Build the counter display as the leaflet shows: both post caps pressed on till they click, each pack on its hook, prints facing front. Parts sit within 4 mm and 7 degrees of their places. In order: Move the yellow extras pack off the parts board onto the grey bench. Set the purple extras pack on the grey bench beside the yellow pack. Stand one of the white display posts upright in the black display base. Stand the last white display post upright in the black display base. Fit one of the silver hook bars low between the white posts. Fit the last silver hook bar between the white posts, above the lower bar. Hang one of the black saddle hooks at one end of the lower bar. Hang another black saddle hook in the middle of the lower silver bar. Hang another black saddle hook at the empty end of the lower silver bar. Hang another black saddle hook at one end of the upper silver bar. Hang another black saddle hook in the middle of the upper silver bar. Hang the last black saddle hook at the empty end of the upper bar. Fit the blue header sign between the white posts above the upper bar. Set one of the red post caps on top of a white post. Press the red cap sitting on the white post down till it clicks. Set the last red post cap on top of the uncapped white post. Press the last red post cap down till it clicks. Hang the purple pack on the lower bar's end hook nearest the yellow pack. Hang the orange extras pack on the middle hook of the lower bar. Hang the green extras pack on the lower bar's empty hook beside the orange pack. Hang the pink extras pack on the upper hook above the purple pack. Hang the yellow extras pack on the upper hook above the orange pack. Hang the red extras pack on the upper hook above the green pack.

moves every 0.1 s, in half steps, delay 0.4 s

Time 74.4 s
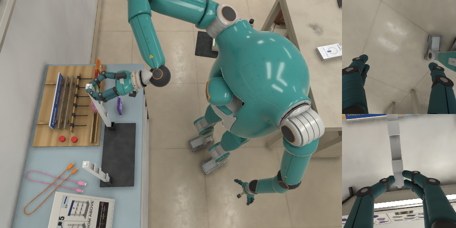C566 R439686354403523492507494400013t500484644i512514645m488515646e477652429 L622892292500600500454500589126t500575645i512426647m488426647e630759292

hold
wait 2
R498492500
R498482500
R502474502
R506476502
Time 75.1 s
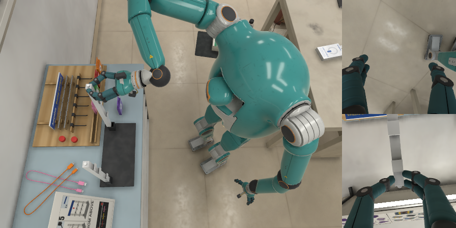C566 R439686354403524492507494400013t500484644i512514645m488515646e477652429 L622892293500600500454500589126t500575645i512426647m488426647e630759292

R504490500
R500504500
R500512500 L500500500
R500512500
R500508500
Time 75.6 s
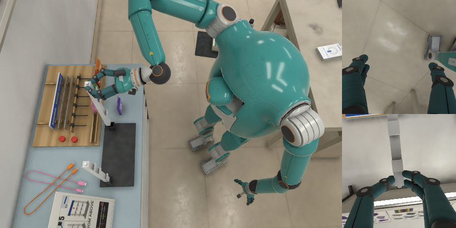C566 R440681354403524492507494400013t500484644i512514645m488515646e478650430 L622892292500600500454500589126t500575645i512426647m488426647e630759292

hold
hold
hold
hold
R500500500
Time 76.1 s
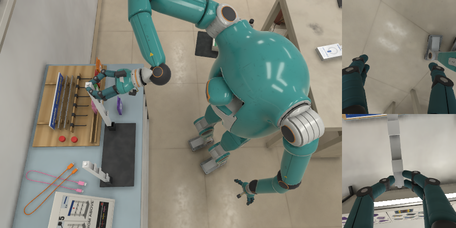C566 R439683354403524492507494400013t500484644i512514645m488515646e477652429 L622892292500600500454500589126t500575645i512426647m488426647e630759292

R502504500
R502508500
R500510500
R500510500
R500510500
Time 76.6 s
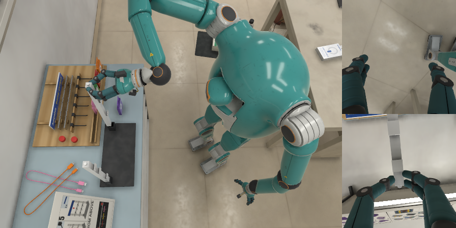C566 R440684354403524492507494400013t500484644i512514645m488515646e477652429 L622892292500600500454500589126t500575645i512426647m488426647e630759292

R500510500
R500514500
R500500500500500500500 L500500500
R498500502
R496500502
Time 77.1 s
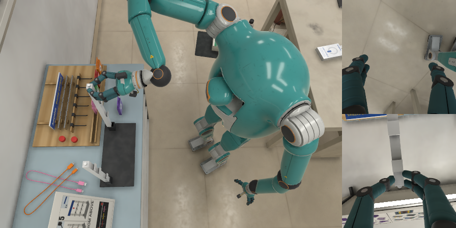C566 R440686354403523492507494400013t500484644i512514645m488515646e477653429 L622892292500600500454500589126t500575645i512426647m488426647e630759292

hold
hold
hold
R498492500
R500482500
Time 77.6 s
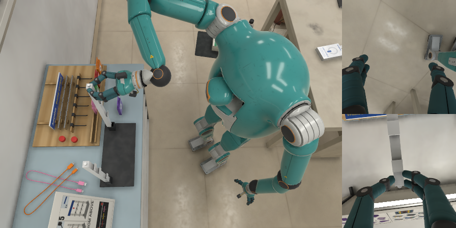C566 R440686354403523492507494400013t500484644i512514645m488515646e477653429 L622892292500600500454500589126t500575645i512426647m488426647e630759292

R506474502500500500500
R512476501
R508490501
R502506500
R500514500
R500512500
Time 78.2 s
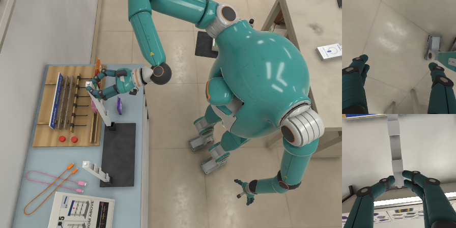C566 R441681355403523492507494400013t500484644i512514645m488515646e478651430 L622892292500600500454500589126t500575645i512426647m488426647e630759292

hold
hold
hold
hold
hold
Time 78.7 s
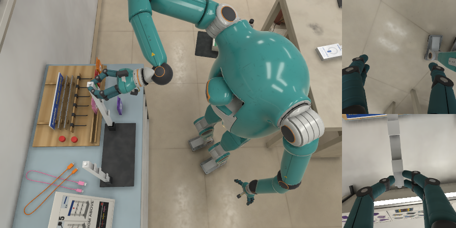C566 R441683355403523492507494400013t500484644i512514645m488515646e477652429 L622892292500600500454500589126t500575645i512426647m488426647e630759292

R500502500
R500506500
R500510500
R500510498
R500510500
R500510500
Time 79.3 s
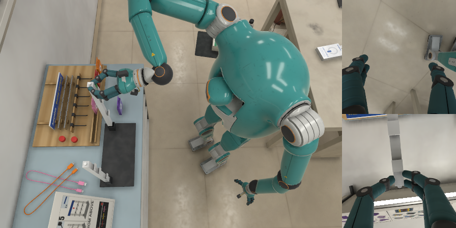C566 R441684355403523492507494400013t500484644i512514645m488515646e477653429 L622892292500600500454500589126t500575645i512426647m488426647e630759292

R500512500
R500516500
R500500500
R498500502
hold
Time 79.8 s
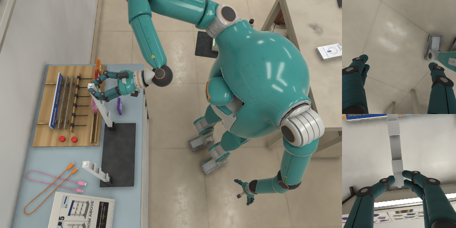C566 R441686354403523491507493400013t500484644i512514645m488515646e477654429 L622892292500600500454500589126t500575645i512426647m488426647e630759292

hold
hold
R500500500
R500498502
R500490502i500476488m500474486
